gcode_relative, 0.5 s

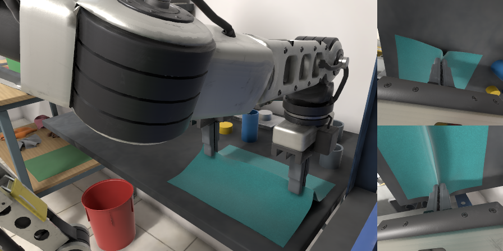R 545 -269 42, 0 0 -100, 92 40 0, 2. L 470 -95 43, 1 0 -100, 92 40 0, 2. Base. Camera 240 -572 335, 32 85 -41, 93 -37 -4

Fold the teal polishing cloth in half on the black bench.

T1 G91 G1 X-5.4 Y20.0 Z48.8 A0.0 B0.0 C0.0 S0.0
T2 G91 G1 X-5.4 Y20.4 Z48.8 A0.2 B0.3 C0.0 S0.0
